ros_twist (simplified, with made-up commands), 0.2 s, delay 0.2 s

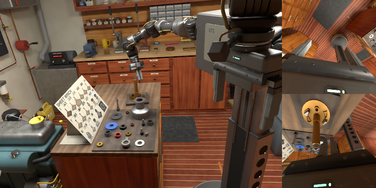R 251 -682 170, -2 51 -86, -100 -4 -1, 10. L 467 427 543, 0 0 -100, 0 -100 0, 110. Base. Camera 771 694 771, -31 -84 -44, -92 39 -9

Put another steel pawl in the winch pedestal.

right_twist: {linear: {x: -0.003, y: 0.001, z: -0.176}, angular: {x: 0.00, y: 0.00, z: 0.00}}
right_gripper: {position: 0.006}
left_twist: {linear: {x: 0.000, y: 0.000, z: 0.000}, angular: {x: 0.00, y: 0.00, z: 0.00}}
left_gripper: {position: 0.110}
cmd_vel: {linear: {x: 0.000, y: 0.000}, angular: {z: 0.00}}
